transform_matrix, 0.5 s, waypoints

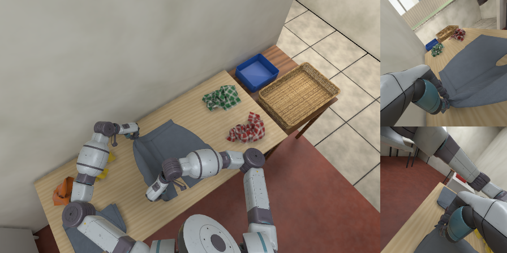R 411 242 197, -3 6 -100, -50 86 7, 0, tips 20 44 153, 30 62 155, 6 61 153. L 807 391 132, 0 0 -100, -50 87 0, 0, tips 22 -43 155, 30 -64 155, 3 -61 154. Base. Camera 183 36 1500, 43 0 -90, -8 -100 -4
right matrix: -0.865 -0.501 -0.031 0.411 -0.502 0.863 0.060 0.242 -0.003 0.067 -0.998 0.197; gripper: 0.000; thumb: 0.020 0.044 0.153; index: 0.030 0.062 0.155; middle: 0.006 0.061 0.153
left matrix: -0.866 -0.501 0.001 0.807 -0.501 0.866 -0.001 0.391 0.000 -0.002 -1.000 0.132; gripper: 0.000; thumb: 0.022 -0.043 0.155; index: 0.030 -0.064 0.155; middle: 0.003 -0.061 0.154
base: 0.000 0.000 0.000

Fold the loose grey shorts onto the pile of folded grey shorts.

right matrix: -0.865 -0.497 -0.073 0.446 -0.502 0.855 0.130 0.181 -0.003 0.149 -0.989 0.222; thumb: 0.025 0.079 0.137; index: 0.029 0.038 0.143; middle: 0.007 0.053 0.148
left matrix: -0.866 -0.499 -0.028 0.827 -0.500 0.863 0.067 0.357 -0.009 0.072 -0.997 0.148; thumb: 0.026 -0.085 0.136; index: 0.028 -0.038 0.142; middle: 0.006 -0.051 0.148
